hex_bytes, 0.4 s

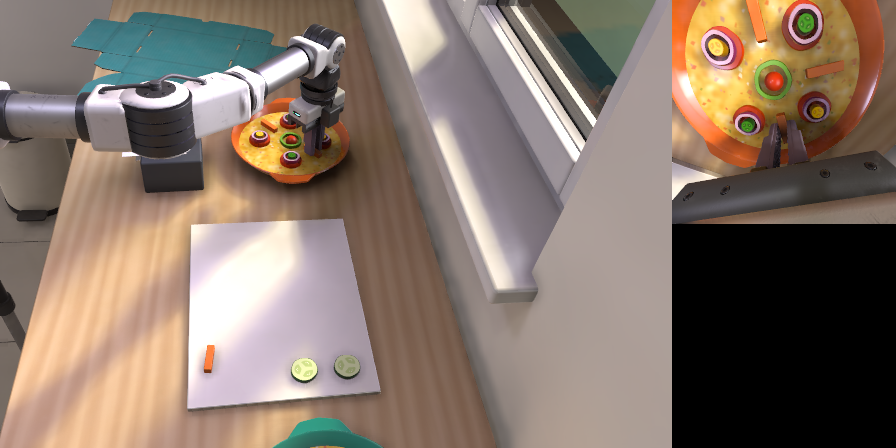R 28 769 967, 0 100 0, 65 0 76, 11. Base. Camera 815, 7 71 70, 100 -10 0

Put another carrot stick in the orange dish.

80080585B8047F3810C40800800800
